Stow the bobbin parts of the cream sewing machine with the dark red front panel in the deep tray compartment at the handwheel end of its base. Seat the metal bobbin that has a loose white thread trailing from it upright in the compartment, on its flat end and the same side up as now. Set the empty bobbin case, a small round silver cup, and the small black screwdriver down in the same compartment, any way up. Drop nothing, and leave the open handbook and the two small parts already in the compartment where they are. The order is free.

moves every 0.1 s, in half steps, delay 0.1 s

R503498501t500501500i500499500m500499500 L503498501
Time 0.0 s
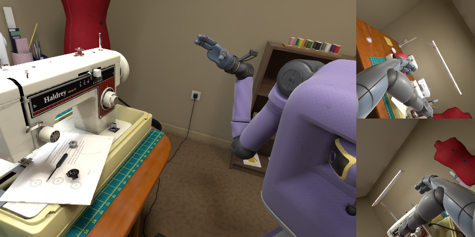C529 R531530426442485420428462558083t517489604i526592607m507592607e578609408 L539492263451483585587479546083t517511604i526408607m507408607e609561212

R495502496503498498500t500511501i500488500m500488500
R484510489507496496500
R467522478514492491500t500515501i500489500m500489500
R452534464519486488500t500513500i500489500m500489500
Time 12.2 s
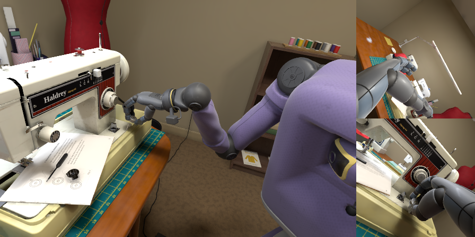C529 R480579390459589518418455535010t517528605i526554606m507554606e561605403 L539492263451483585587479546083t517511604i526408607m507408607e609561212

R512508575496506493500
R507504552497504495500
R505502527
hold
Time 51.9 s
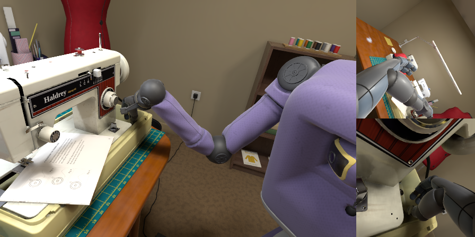C529 R473591411492597525446475580014t517525605i526555607m507555607e549601388 L539492263451483585587479546083t517511604i526408607m507408607e608561212

R526470488511488514500
R526474486511488514500
R530478484512488516500
R535478480513486518500t500494500i500506500m500506500
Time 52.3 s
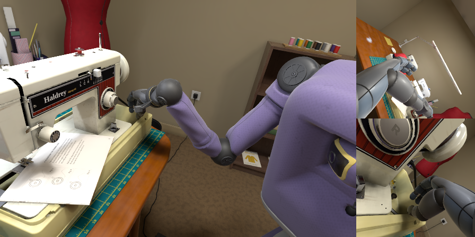C529 R478585408479593532443462573014t517525605i526555607m507555607e556605390 L539492263451483585587479546083t517511604i526408607m507408607e608561212

R544470477515486517500t500482500i500518500m500518500e542516518
R551460473514486515500t500482500i500518500m500518500e535512518
R555450470510486512500
R556446472509486511500
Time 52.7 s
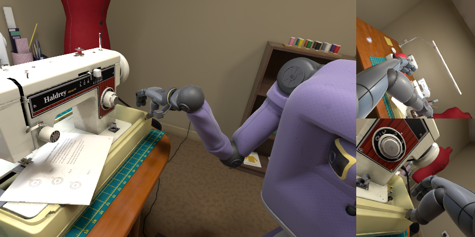C529 R487578403464585538441448562046t517510606i526571607m507571607e564608394 L539492263451483585587479546083t517511604i526408607m507408607e609561212

R544454477507490507500
R531468485505494504500i500501500m500501500
R516484492
R506494499
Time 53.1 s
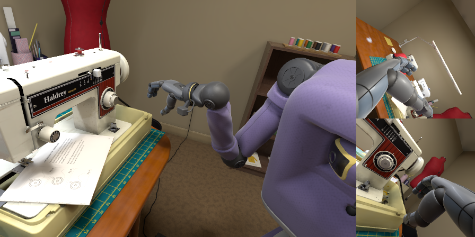C529 R495570398457582539440442555052t517506605i526574607m507574607e565608393 L539492263451483585587479546083t517511604i526408607m507408607e609561212

hold
hold
hold
hold
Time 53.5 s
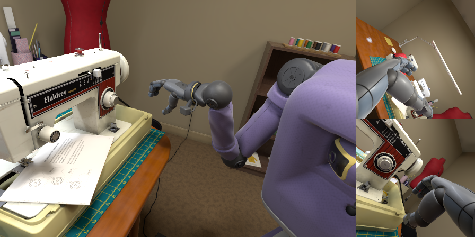C529 R496569398458582539440442555053t517506605i526574607m507574607e565608393 L539492263451483585587479546083t517511604i526408607m507408607e609561212

hold
hold
hold
hold
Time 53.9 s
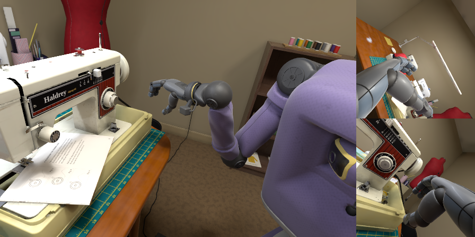C529 R495569398458582539440442555053t517506605i526574607m507574607e564608393 L539492263451483585587479546083t517511604i526408607m507408607e609561212

done
